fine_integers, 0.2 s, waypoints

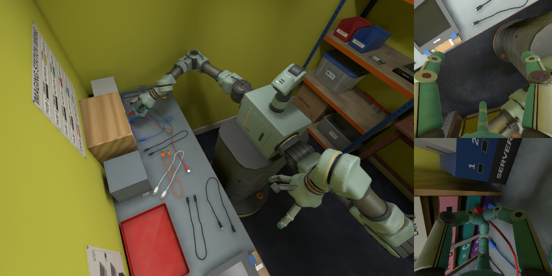R 569 -458 890, 80 -9 -59, -54 33 -78, 1, tips 0 -5 130, 11 2 135, -6 6 133. L 270 334 1126, 0 0 -100, 0 -100 0, 142, tips 0 82 147, 71 -41 147, -71 -41 147. Base. Camera 630 328 1714, -34 -45 -82, -86 49 9
56928,-45787,88999,-13002,19183,-7632,62,0,-536,13047,1091,166,13478,-622,584,13256,27003,33401,112571,-31388,-4,-14,14210,0,8201,14657,7108,-4106,14653,-7106,-4104,14654,0,0,0

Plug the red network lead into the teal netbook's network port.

57161,-45767,88990,-13024,19181,-7629,0,0,-190,12867,-307,-225,12474,191,-151,12575,27008,33401,112570,-31387,-4,-17,14210,0,8202,14656,7110,-4106,14652,-7110,-4106,14652,14,5,4
